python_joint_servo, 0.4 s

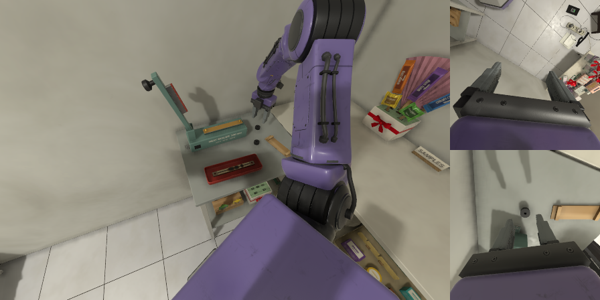R joints 149 28 -37 92 14 -55 -123, 405 -586 74, 0 1 -100, -100 -5 0, 46. L joints 158 -14 -40 93 53 -95 -12, 460 400 302, 0 0 -100, 0 100 0, 94. Torso joints 673. Head -45 52. Camera 103 -55 582, 43 -43 -79, -71 -71 0
right.servo_j([2.601, 0.486, -0.652, 1.607, 0.249, -0.968, -2.147])
right.gripper.move(0.046)
left.servo_j([2.764, -0.242, -0.697, 1.621, 0.929, -1.659, -0.202])
left.gripper.move(0.094)
torso.move(0.673)
head.move(-0.786, 0.909)

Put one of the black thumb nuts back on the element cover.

right.servo_j([2.595, 0.497, -0.649, 1.613, 0.236, -0.938, -2.173])
left.servo_j([2.764, -0.243, -0.696, 1.621, 0.929, -1.660, -0.200])
head.move(-0.784, 0.909)
